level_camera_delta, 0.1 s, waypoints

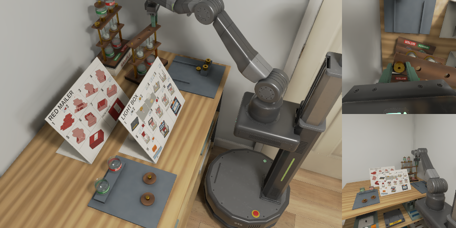R -93 890 1424, 0 100 0, -21 0 -98, 35. Base. Camera 1165, 0 76 65, 100 0 0

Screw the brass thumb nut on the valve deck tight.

R500500500500417500500 B500500500
